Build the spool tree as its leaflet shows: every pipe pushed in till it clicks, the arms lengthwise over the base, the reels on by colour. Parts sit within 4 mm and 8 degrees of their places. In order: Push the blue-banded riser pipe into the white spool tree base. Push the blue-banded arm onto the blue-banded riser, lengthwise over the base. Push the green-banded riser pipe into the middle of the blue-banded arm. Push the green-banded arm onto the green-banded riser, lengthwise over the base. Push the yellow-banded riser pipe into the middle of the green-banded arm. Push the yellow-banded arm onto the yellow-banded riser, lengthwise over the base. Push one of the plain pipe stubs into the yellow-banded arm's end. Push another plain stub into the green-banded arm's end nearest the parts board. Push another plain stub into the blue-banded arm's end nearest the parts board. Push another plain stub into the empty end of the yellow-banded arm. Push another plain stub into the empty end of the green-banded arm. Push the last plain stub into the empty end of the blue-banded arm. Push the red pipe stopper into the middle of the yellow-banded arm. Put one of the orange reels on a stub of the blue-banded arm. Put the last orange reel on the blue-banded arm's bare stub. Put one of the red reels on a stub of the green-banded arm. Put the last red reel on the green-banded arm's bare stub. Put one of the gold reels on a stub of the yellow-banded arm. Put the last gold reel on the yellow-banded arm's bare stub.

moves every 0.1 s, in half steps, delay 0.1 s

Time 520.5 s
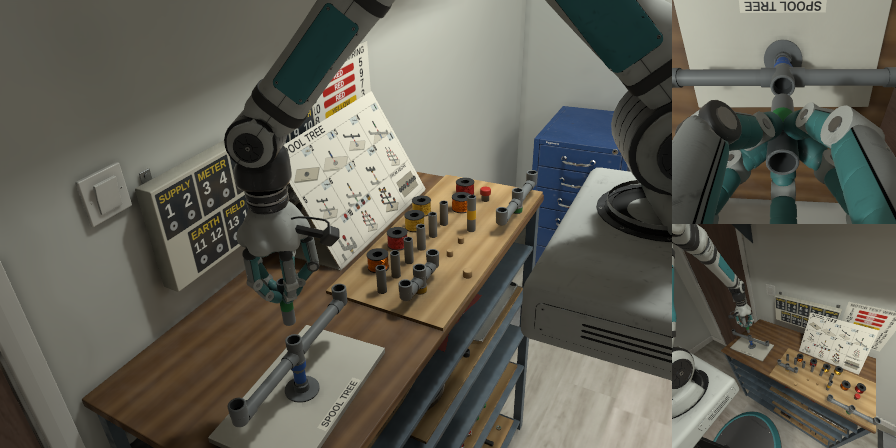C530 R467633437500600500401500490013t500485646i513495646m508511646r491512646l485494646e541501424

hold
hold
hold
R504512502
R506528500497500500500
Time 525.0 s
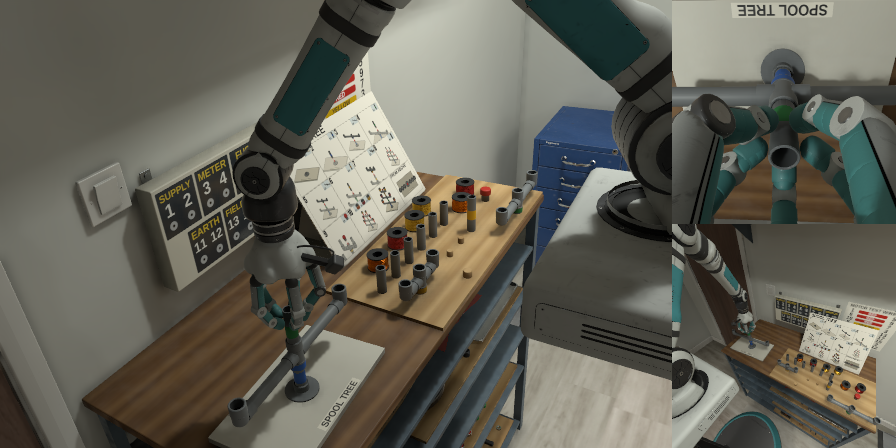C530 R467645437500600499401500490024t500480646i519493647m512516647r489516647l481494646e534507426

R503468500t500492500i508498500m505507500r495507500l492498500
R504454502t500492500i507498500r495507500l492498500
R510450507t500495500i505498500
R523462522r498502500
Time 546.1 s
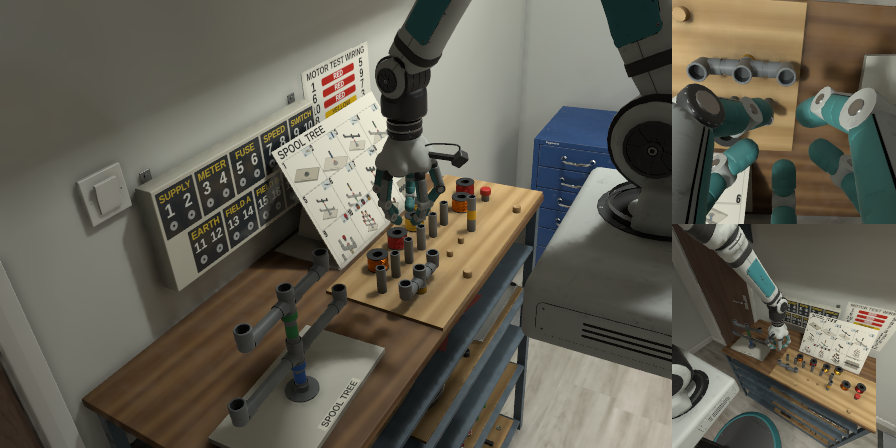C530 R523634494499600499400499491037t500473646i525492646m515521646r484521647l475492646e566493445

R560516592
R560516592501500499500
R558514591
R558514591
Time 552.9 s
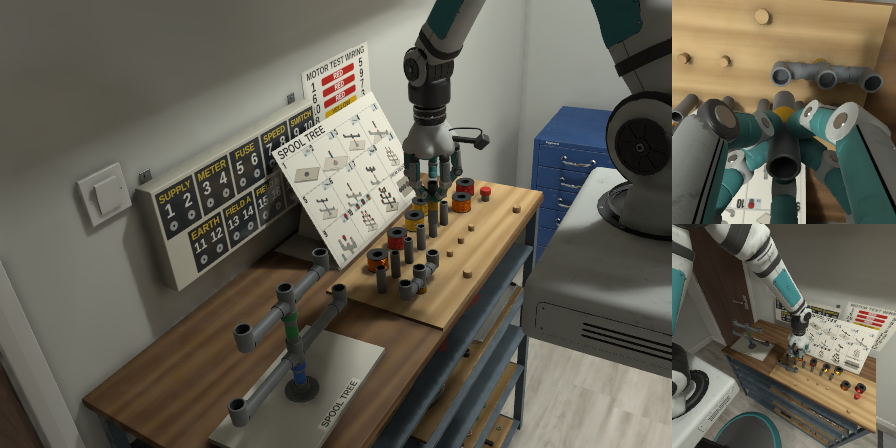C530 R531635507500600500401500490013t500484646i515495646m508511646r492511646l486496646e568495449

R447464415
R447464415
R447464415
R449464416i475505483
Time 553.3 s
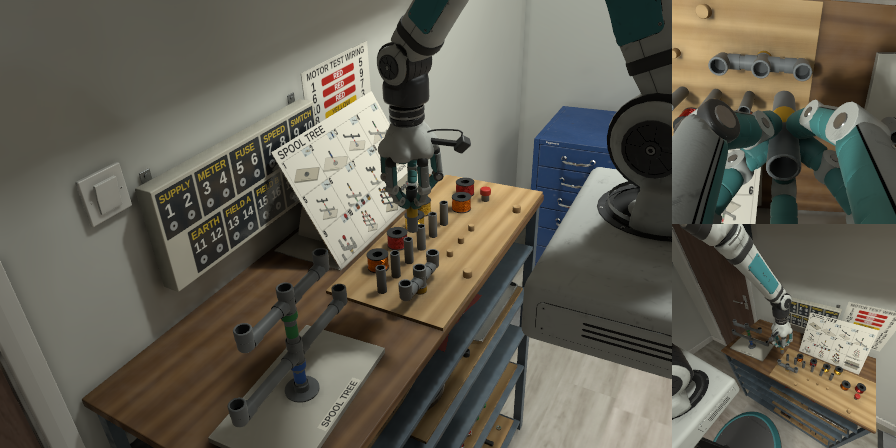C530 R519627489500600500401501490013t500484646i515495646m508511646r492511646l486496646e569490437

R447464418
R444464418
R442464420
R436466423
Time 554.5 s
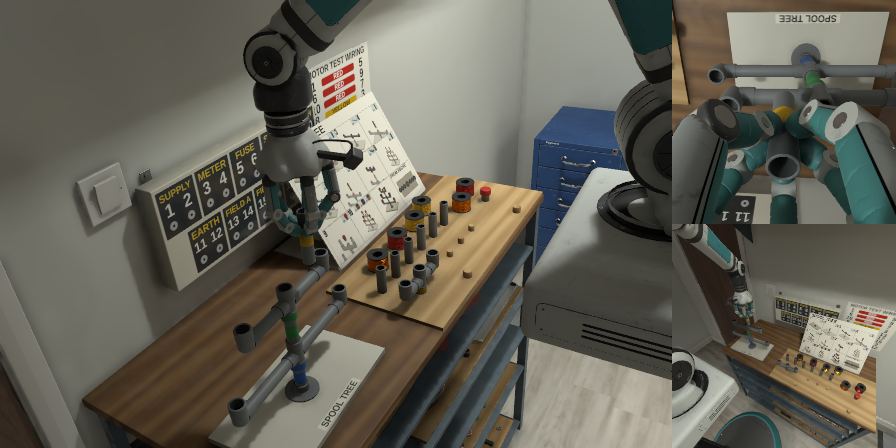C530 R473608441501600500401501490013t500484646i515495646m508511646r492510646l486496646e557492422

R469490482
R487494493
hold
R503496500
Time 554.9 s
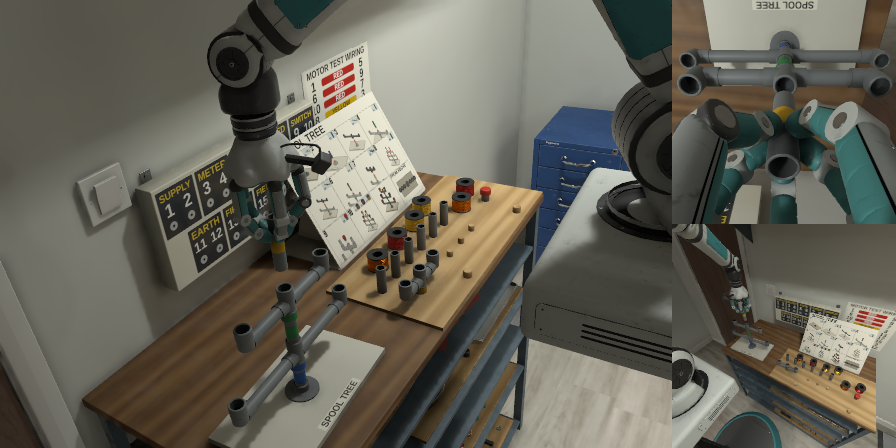C530 R467606438500600500401500490013t500484646i515495646m508511646r492510646l486496646e554493422

hold
hold
hold
R506498503
R507498504
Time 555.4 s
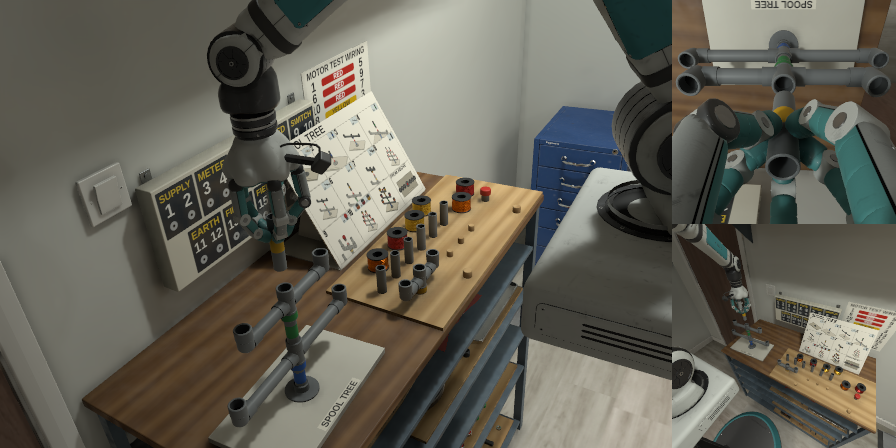C530 R467606438500600500401500490013t500484646i515495646m508511646r492510646l486496646e554493422

hold
Ri474504483m486480483r513480484
hold
hold
R503514500501500499500
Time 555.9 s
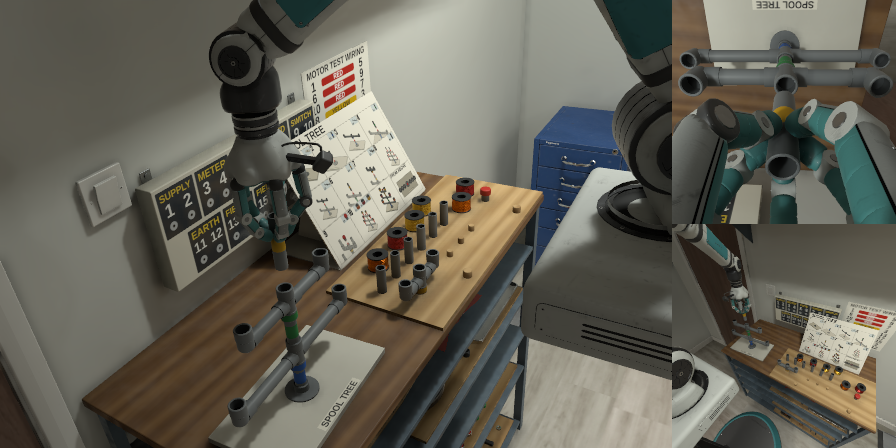C530 R467606438500600500401500490013t500484646i515494646m508511646r492510646l486496646e554493422

R500528500500500497500
R499536499
R500536500
R504528499
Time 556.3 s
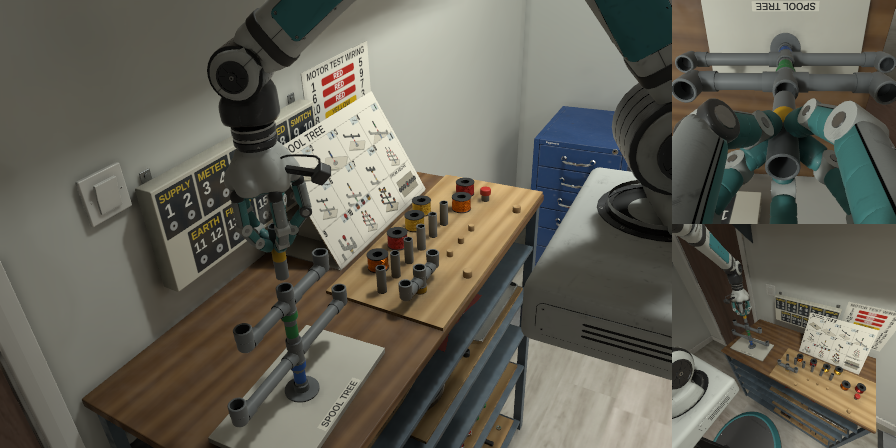C530 R466614438502600500401502490013t500484646i515494646m508511646r492510646l486496646e550495423

R506518500
R504508502
hold
Ri475506483r512480484l526506481
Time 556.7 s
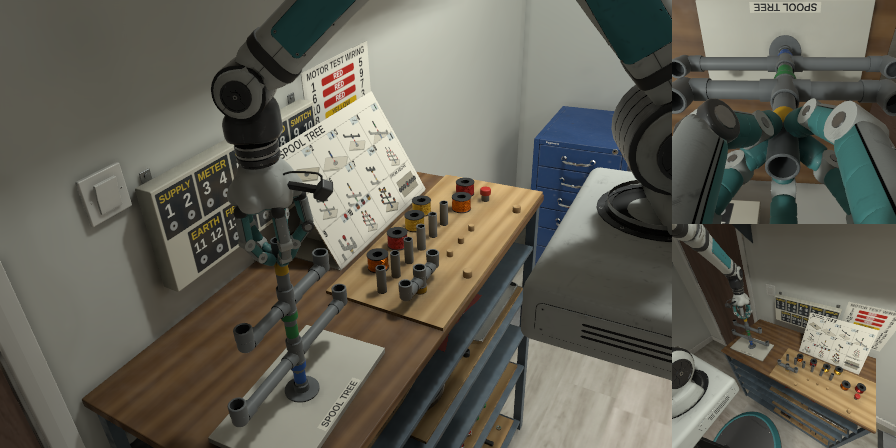C530 R466617438502600500401502490013t500484646i515494646m508511646r492510646l486496646e549496423

hold
R503500500
R503510500
R503522500
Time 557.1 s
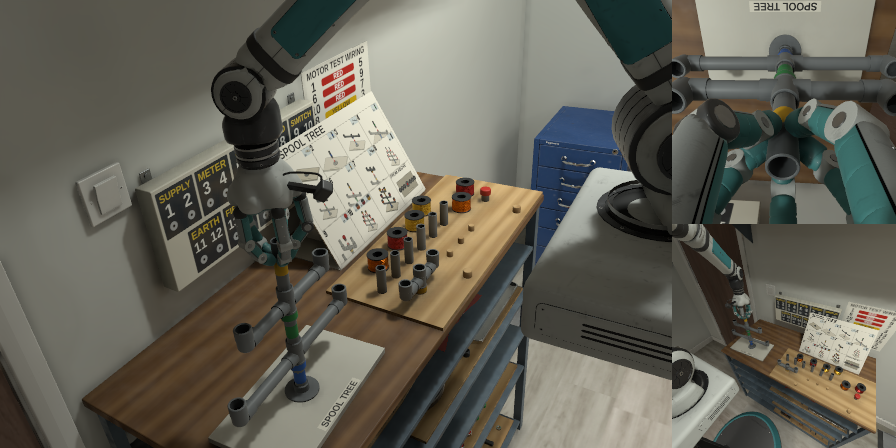C530 R466617438501600500401501490013t500484646i515494646m508511646r492510646l487495646e548496423

R504528502
R504524502
R506524500t500519488m487480484r512481485l525509481
Rt500518490i475509483m485480483r515480483l524510483
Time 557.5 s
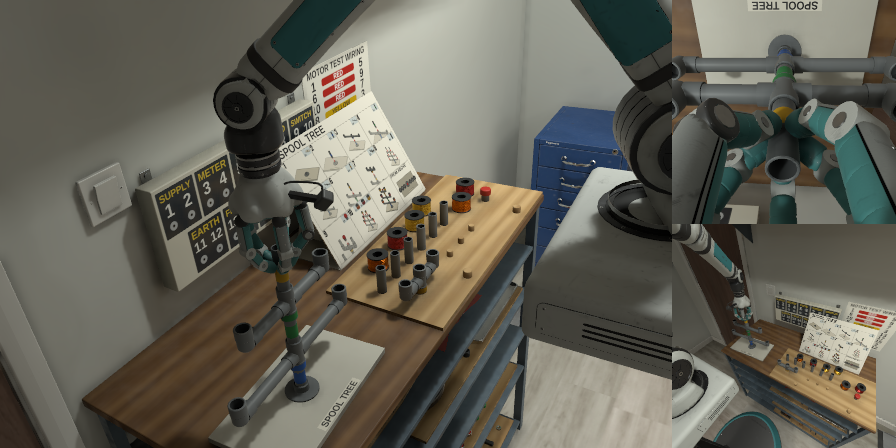C530 R466620438501600500401501490012t500484646i515495646m508511645r492510645l487494646e546497423

R506514500
R506506500
R504496502
R504490502
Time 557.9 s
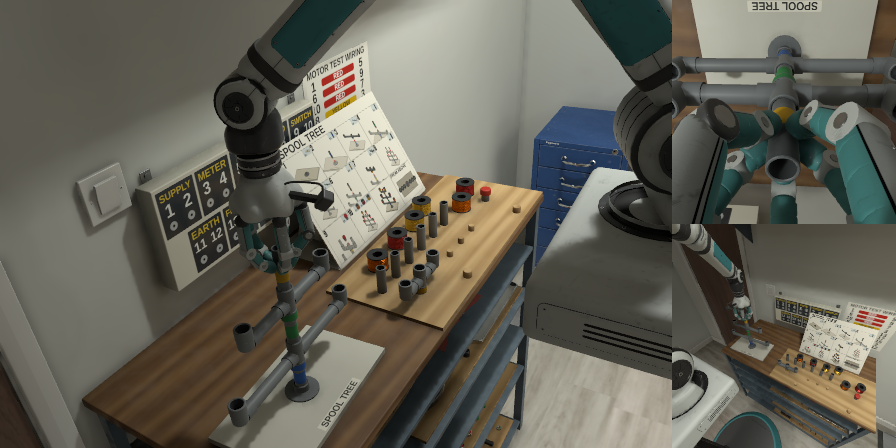C530 R466620438502600500401502490012t500484646i515495646m508511646r492510646l486496646e547497423

R504490502
hold
hold
Rt500509495i487504492m492489492r508489492l514504492
Rt500499500i499500500m500499500r500499500l501500500
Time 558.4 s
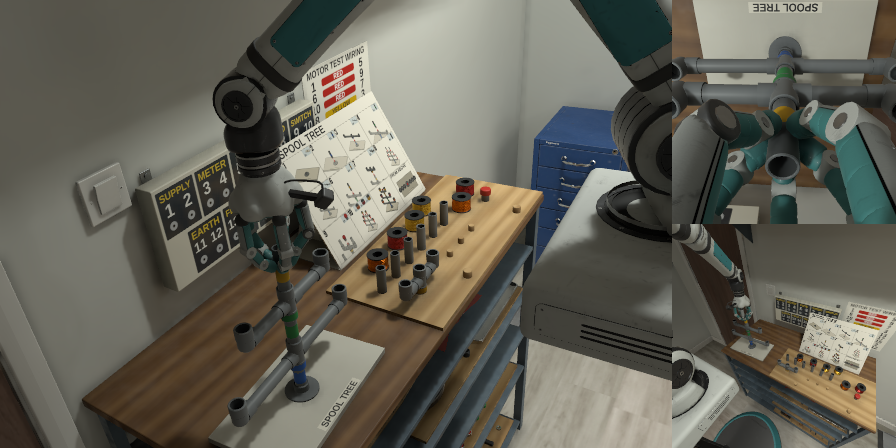C530 R466619438502600500401502490014t500483646i516495646m508511646r492511646l486496646e547497423

Ri501500500m500501500r499500500l499500500
Rr500500499
Rt500500499i500500499m500500499r500500499l500500499
Rt500499499i500500499m500500499r500500499l499500499
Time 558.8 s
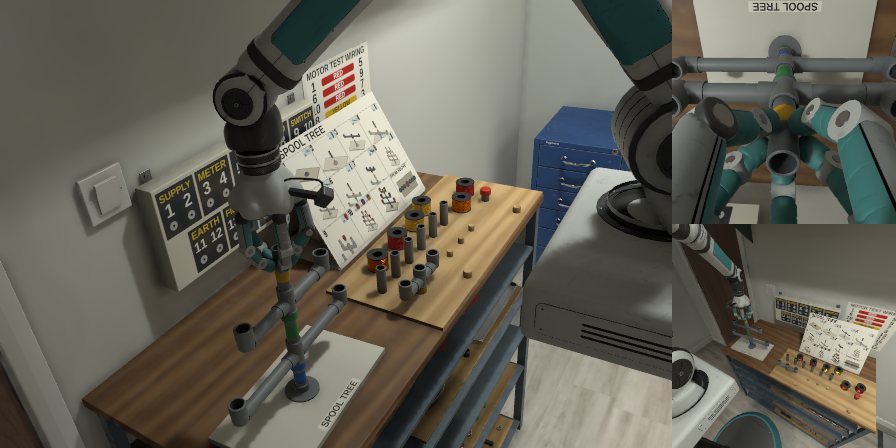C530 R466619438501600500401501490018t500481646i518495646m509513646r491512646l484495647e548497423

Rt500498499i501499499m501501499r499501499l498499499
Rt500498500i501499499r499502499
Rt500499500r499501500l499500500
Rt500501500
Rt500501501i500500501m502502501r499502501l499499501
Rt500500501r499503501
Ri500500501
Rt500497500i503499500m502503500r497504500l497499500
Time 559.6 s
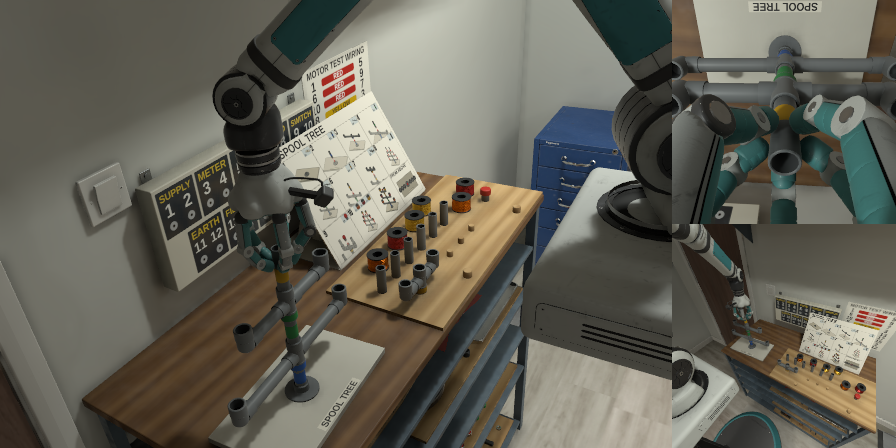C530 R466619438501600500401501490023t500480647i519494646m511515646r489515646l482494647e548497423

hold
Rr498502500
hold
hold
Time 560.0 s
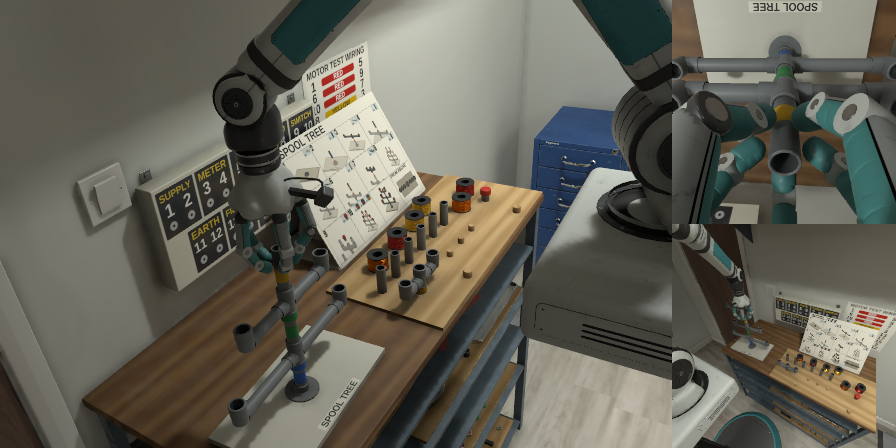C530 R466619438502600500401501490029t500477647i522493646m513518646r487518646l479493647e548497423

hold
R503482500t500496500i503499500m502503500r498503500l496499500
R503464500t500493500i506498500m504506500r496505500l493498500
R504450502r496505500
R508444503
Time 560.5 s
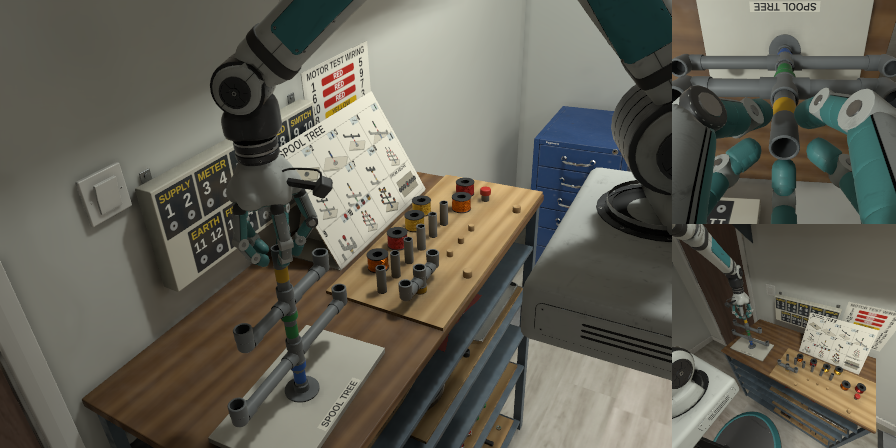C530 R467612438501600500401501490040t500472647i526492646m516522646r484522646l474492646e551495422

R525456506l498499500
R545476513500496500500
R569498523500492500500
R585516535500486500500
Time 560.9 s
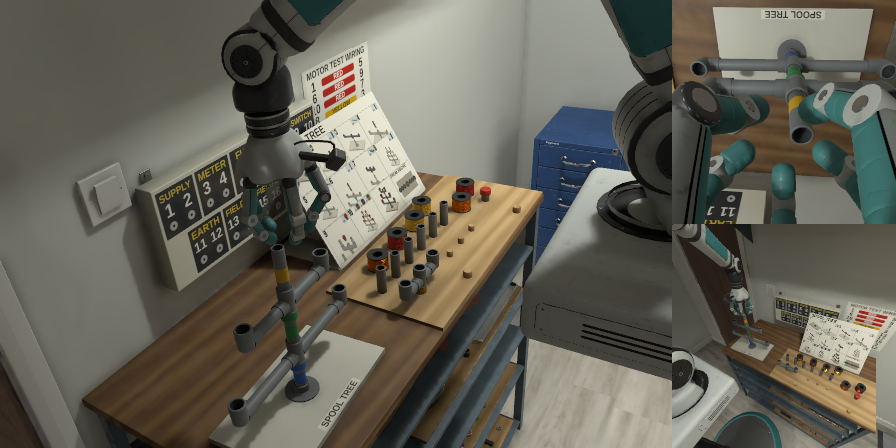C530 R478607441501600500401501485043t500470647i528491646m517524646r483524646l472491646e560491422

R589530545500482500500
R583540556500480500500
R576546566500478500500
R569550570501478499500
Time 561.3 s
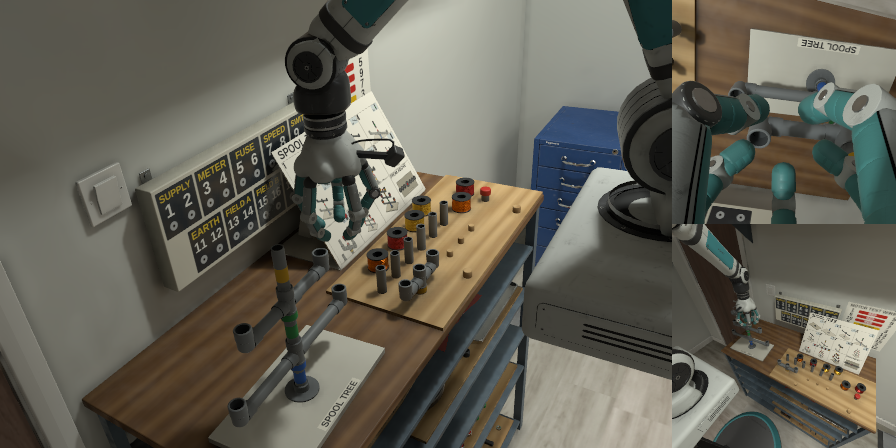C530 R493615453501600499404500472043t500470647i528491646m517524646r483524646l472491646e567489425

R563554573501476499500
R559556574500474500500
R553556577501474501500
R551558578501476501500
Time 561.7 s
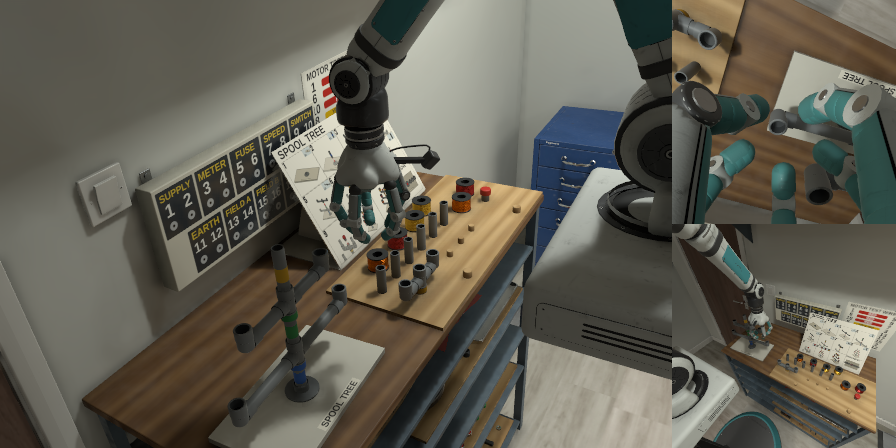C530 R507630471500600499412500452043t500470647i528491646m517524646r482524646l472491646e564491432

R550558579500476500500
R550558579501476499500
R550558579503478500500
R549558578501480501500
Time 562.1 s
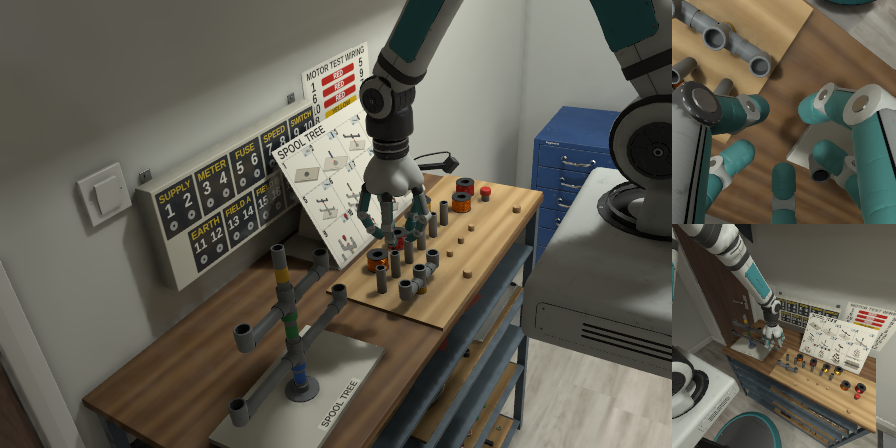C530 R518643488500600499422500437043t500470647i528491646m517524646r482524646l472491646e560496445

R546554572501484501500
R541546563503486500500
R530534546503490500500
R519522529
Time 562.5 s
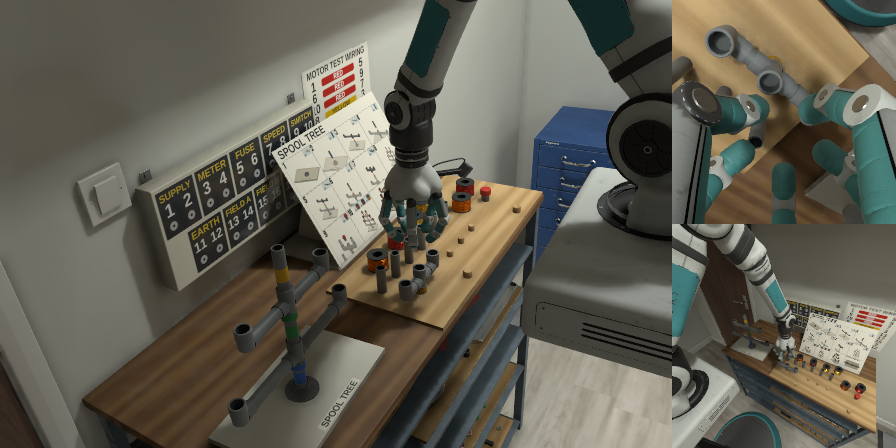C530 R525652500500600499428499431043t500470647i528491646m517524646r482524646l472491646e559503457

R510510513
R504500504
hold
hold
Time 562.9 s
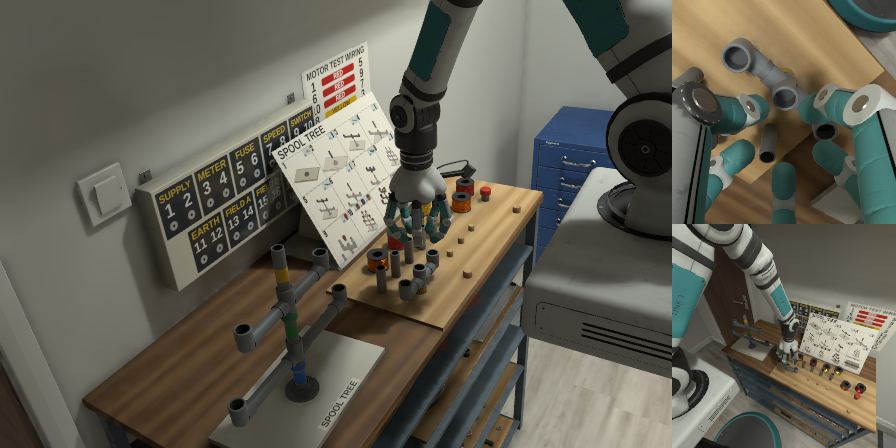C530 R526653502500600500428500431043t500470647i528491646m517524646r482524646l472491646e559504459

hold
hold
R501500499
R500500497
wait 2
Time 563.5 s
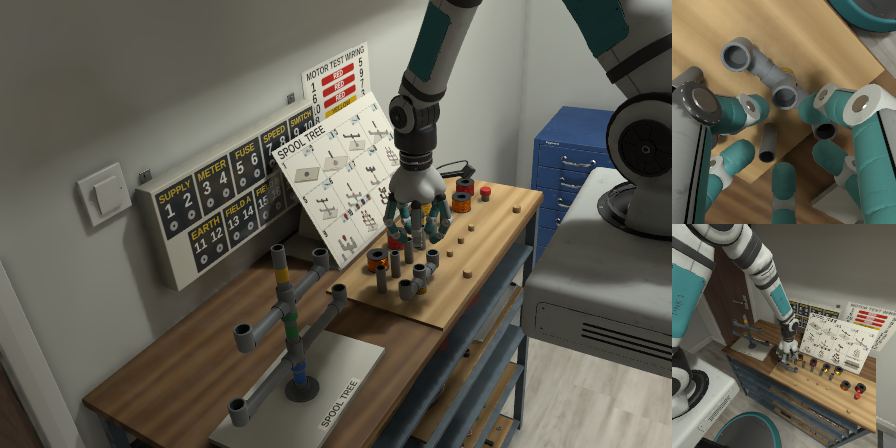C530 R525653501500600500428500431043t500470647i528491646m517524646r482524646l472491646e558504459

hold
R501510499
R501522499
R500540500
R500554500
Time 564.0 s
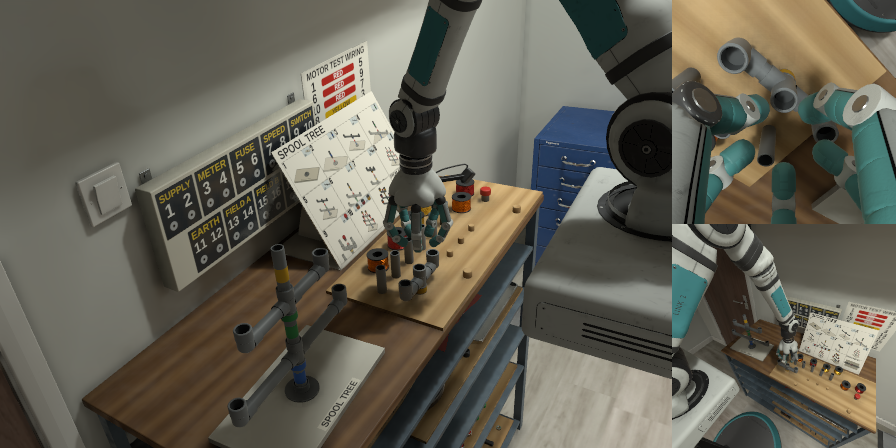C530 R525658501500600500428500431043t500470647i528491646m517524646r482524646l472491646e556507462

R500562500
R501558499
R503544497
R501528499
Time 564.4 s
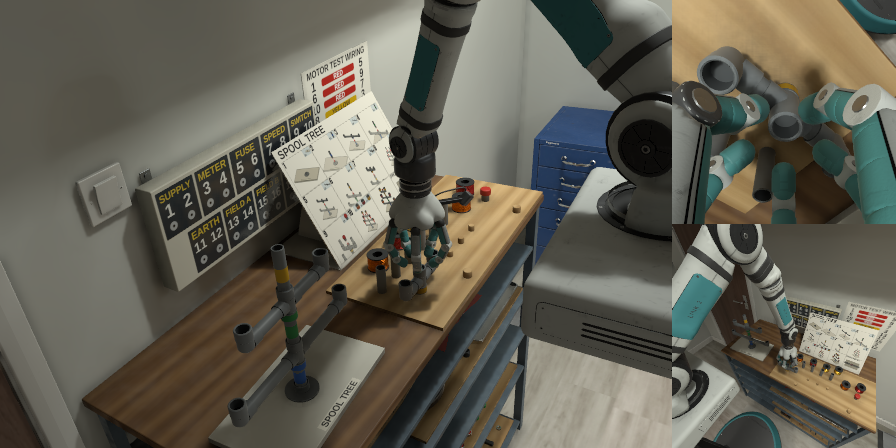C530 R525670501500600500428500431043t500470647i528491646m517524646r482524646l472491646e551515468

R501514499
hold
hold
hold
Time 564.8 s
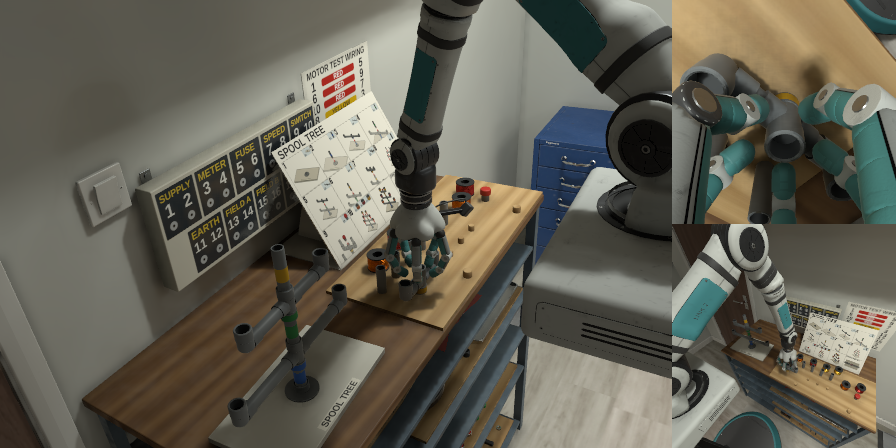C530 R525673501500600500428500431043t500470647i528491646m517524646r482524646l472491646e550517469

Rt500504500i497501500m498498500r502498500l503501500
Rt500505500i496501500m498496500r503496500l504501500
Rt500505500i496501500m498496500l504501500
Rt500505500i496501500m498496500r503496500l505501500
Rt500505500i496501500m497496500r503496500l505502500
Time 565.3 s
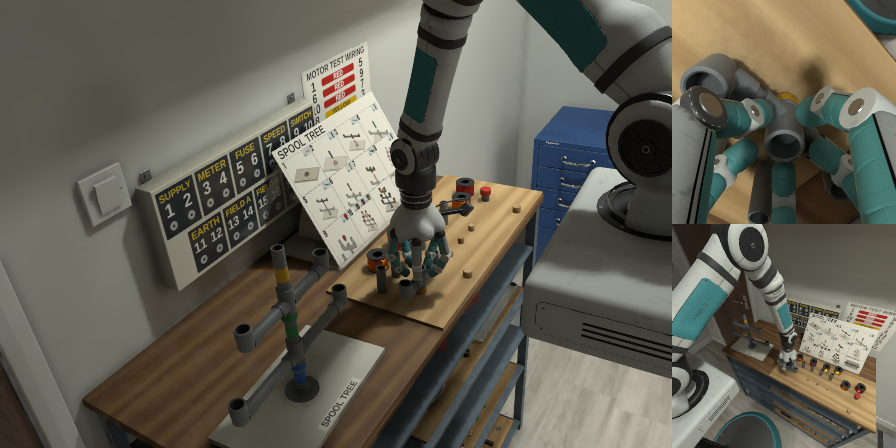C530 R525673501500600500428500431034t500475647i524492646m515520646r485520646l475492647e550517469

Rt500505500i496501500r503496500l505502500
Rt500505500i495502500m497496500r503496500l505502500
Rt500505500i495502500m497496500r503496500l505502500
Rt500501500i495502500m497496500r503496500l505502500
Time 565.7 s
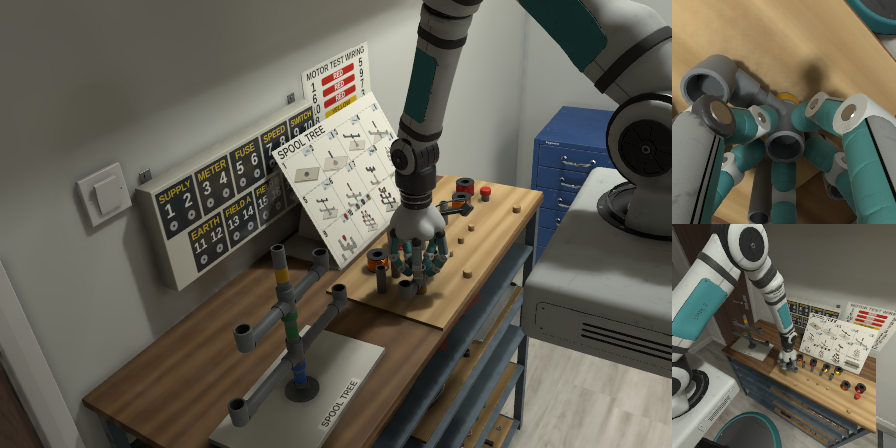C530 R525673501500600500428500431025t500481647i520493647m513517647r488517647l481494647e550517469

Rt500504497i495502497m497496497r503496497l505502497
Rt500512493i486505491m491487491r509487491l515505491
Rt500519489i477508484m486480484r514480484l523507484
R500490500t500520489i475508483m484478483r516478483l525508483
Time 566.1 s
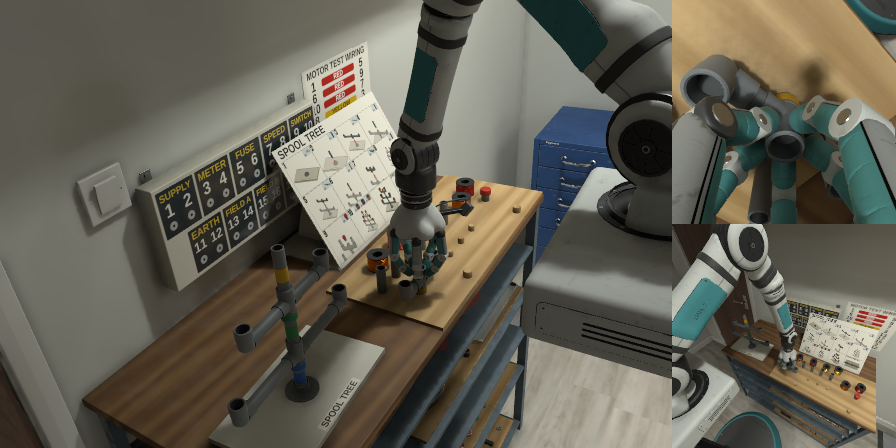C530 R525673501500600500428500431022t500482646i518494646m512516646r489515646l483495646e550517469

R500476500t500519489
R501462499
R501450499r515478483
R496434490
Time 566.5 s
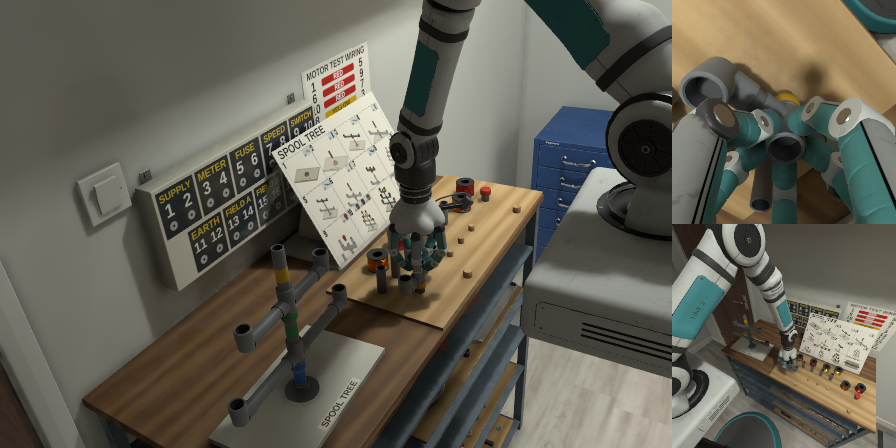C530 R525667501500600500428500431021t500483646i517494646m511516646r490515646l483495646e553512465

R488420476
R479414460500498500500
R470416448
R466418441499498499500
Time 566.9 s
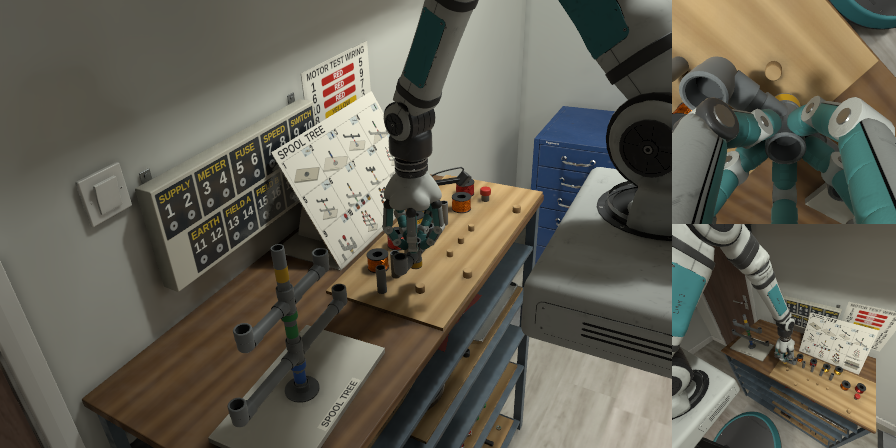C530 R521650495500600500428500430021t500483646i517494646m511516646r490515646l483495646e558500452

R465418440i477509484r514478483
R465420440499498501500
R465420440499498501500
R465422440497498500500
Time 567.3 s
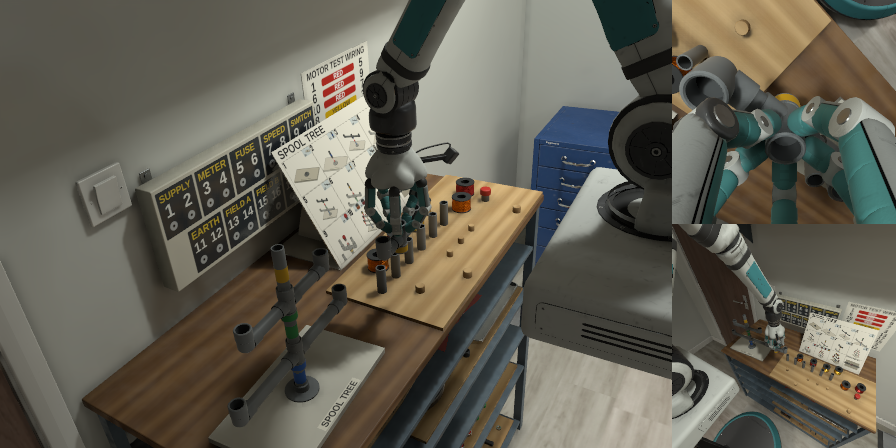C530 R513632482500600501429500429021t500483646i517494646m511516646r489515646l483494646e565491437

R465422440497496500500
R462422439
R459422439500498500500
R455426441
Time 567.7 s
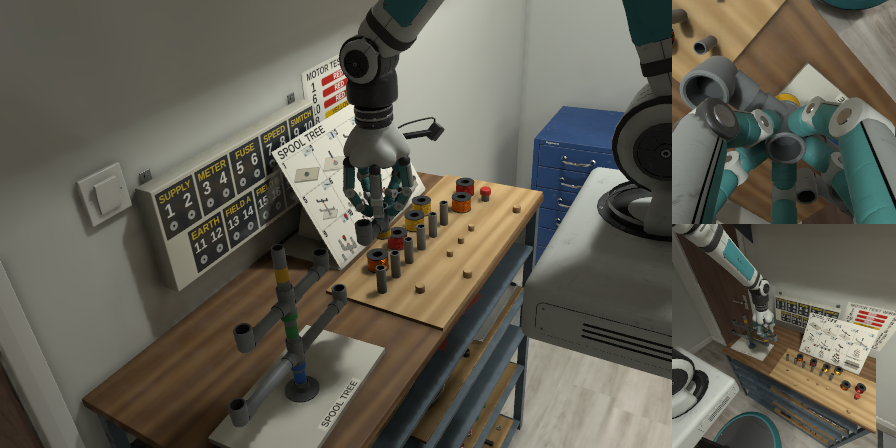C530 R505615468500600500431500428021t500483646i517494646m511516646r489515646l483494646e572487426

R447432440499498501500i477509485m486478483l523509484
R438440440
R431446441497498500500
R427454443
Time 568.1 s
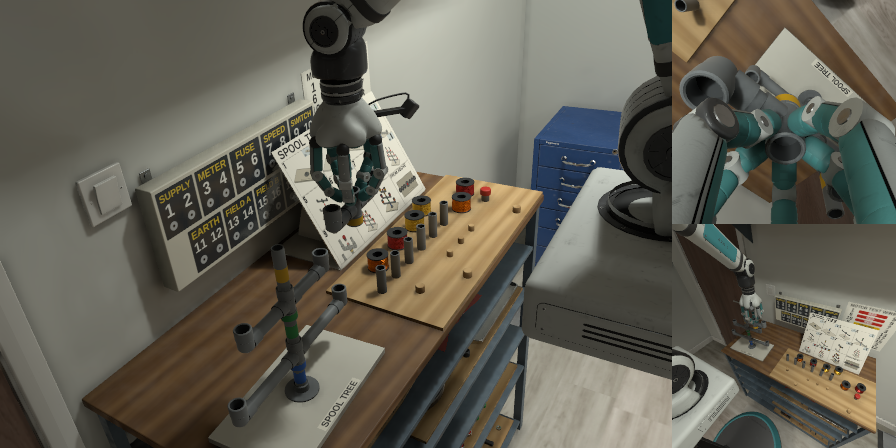C530 R492601454500600500431500427021t500483646i517494646m511516646r489515646l483495646e573487422

R422458447499498501500
R425464450
R431470455499498501500
R444476464
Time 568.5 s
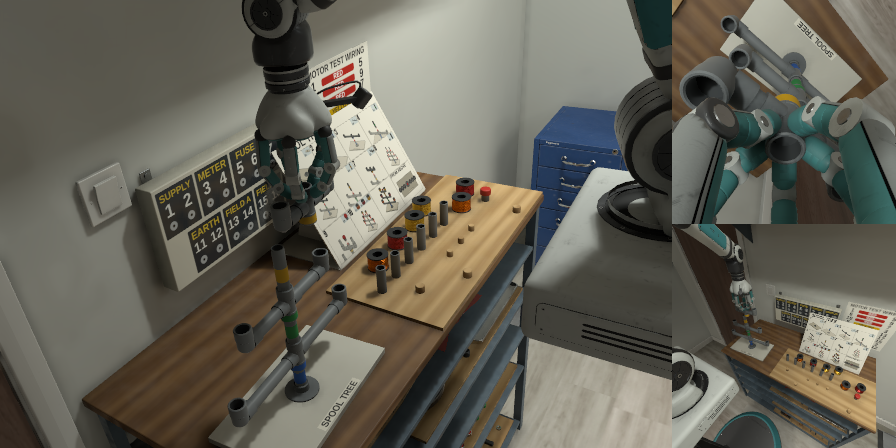C530 R475593442500600500432500426021t500483646i517494646m511516646r489515646l483495646e564489421

R461484476
R479490487
hold
R503496500
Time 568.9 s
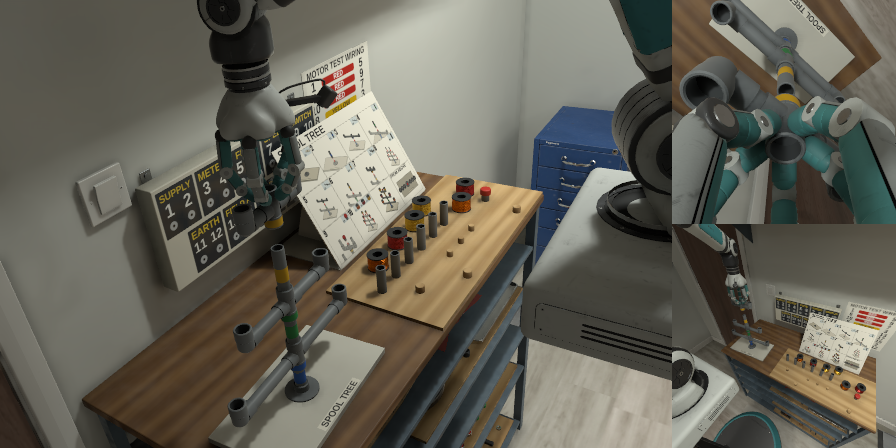C530 R466590438500600500433500426021t500483646i517494646m511516646r489515646l483495646e560490421

hold
R503498500
hold
hold
R506498503
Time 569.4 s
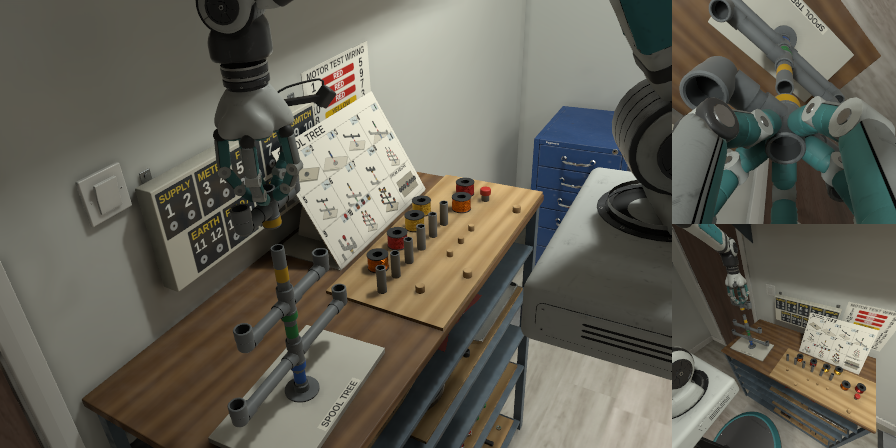C530 R466590438500600500433500426021t500483646i517494646m511516646r489515646l483495646e560490421

hold
hold
hold
R506508500
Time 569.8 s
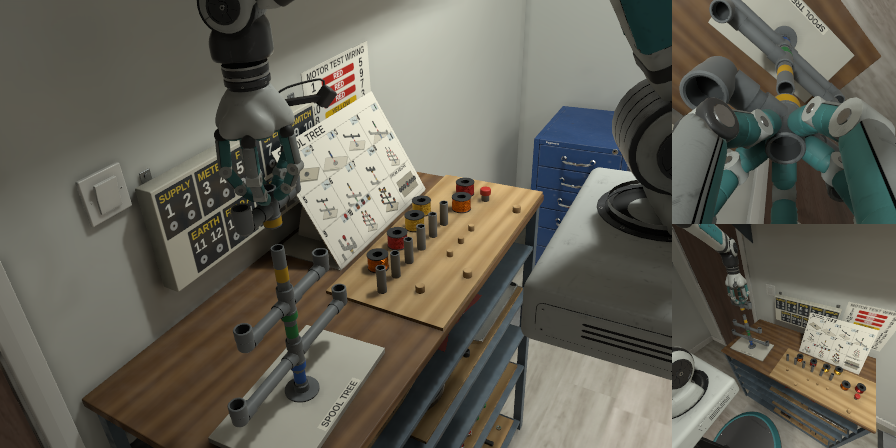C530 R467590438500600500433500426021t500483646i517494646m511516646r489515646l483495646e560490421

R506518500500502500500
R506528500
R504534502501502501500
R504530502
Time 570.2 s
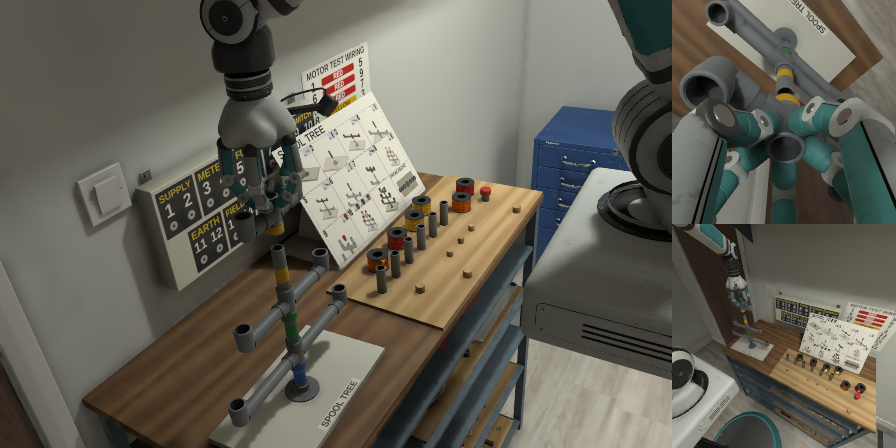C530 R467595438500600500432500427021t500483646i517494646m511516646r489515646l483495646e558491421

R503520500
R504514499i478510485m487477484r514477483l524508484
R504512502
R504506502
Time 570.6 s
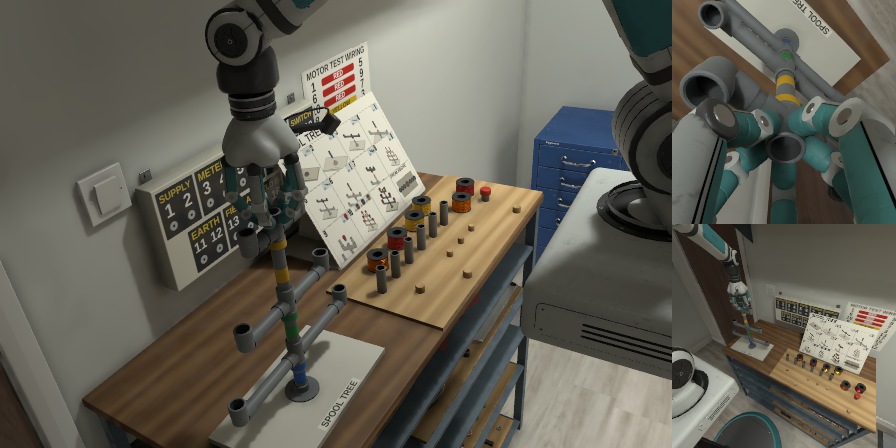C530 R467601438500600500432500427021t500483646i517494646m511515646r489515646l483495646e557492421

hold
hold
hold
hold
R503510500
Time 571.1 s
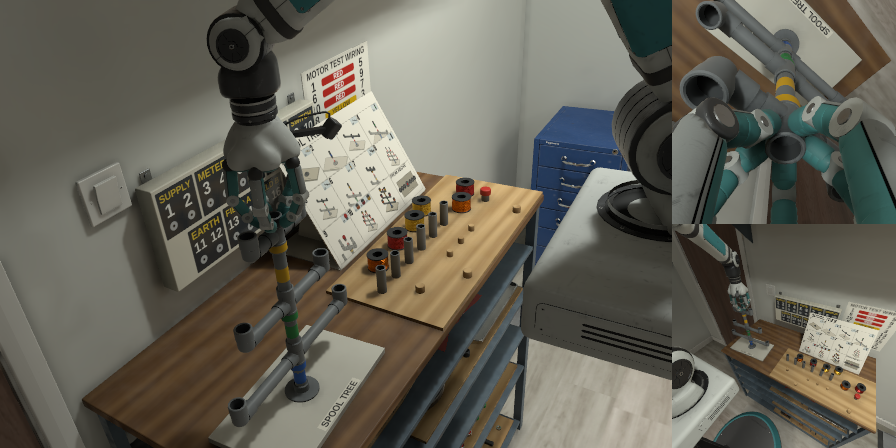C530 R467601438500600500432500427021t500483646i517494646m511515646r489515646l483495646e557492421

R503524500
R504530502
R504526502
R506528500i476508484m485479484r515479484
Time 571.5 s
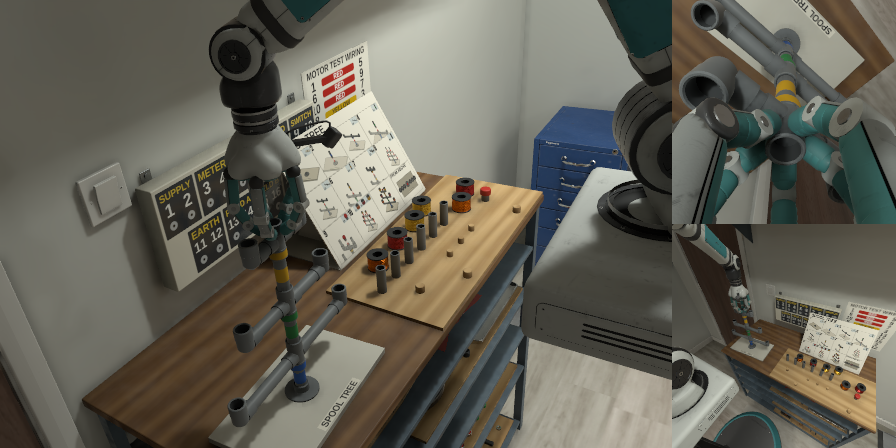C530 R467605438499600500432499427020t500483646i517494645m511515646r489515646l483495646e555492422

hold
R504516502
R504506502
R504496502
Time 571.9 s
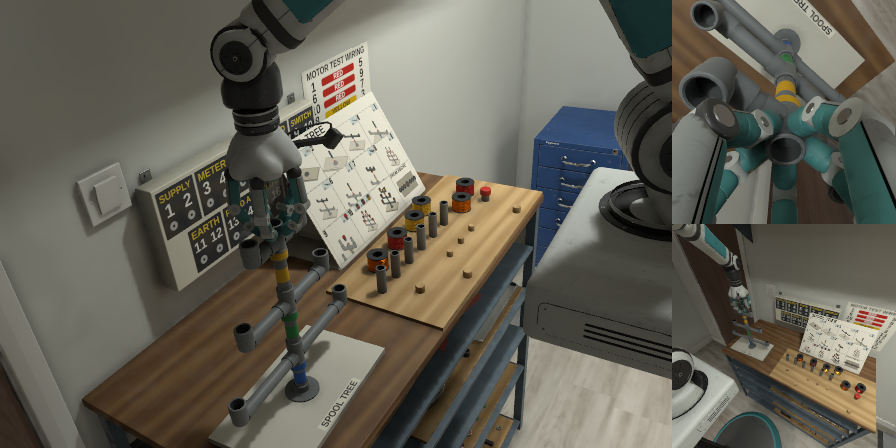C530 R467605438499600500432500427020t500483646i517494645m511516646r490515646l483495646e555493422

R504488502
R504488502
hold
hold
Rt500514492i481506489m488484489r512483488l519506488
